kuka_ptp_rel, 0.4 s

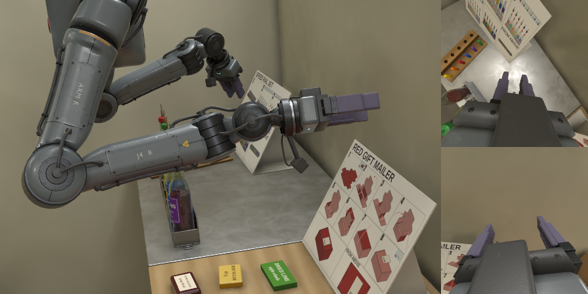R joints -33 29 2 134 22 -15 -8, 460 -365 464, 99 -13 3, -13 -87 47, 94. L joints -20 11 20 129 10 -86 23, 368 470 312, 37 37 -85, 71 -71 0, 26. Torso joints 634. Base. Camera 43 -1421 788, 13 94 -32, 98 -17 -9

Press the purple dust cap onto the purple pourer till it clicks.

L: PTP_REL {A1 -0.52, A2 1.86, A3 -0.38, A4 -1.51, A5 1.30, A6 0.50, A7 2.89}
L: GRIP(31.5)
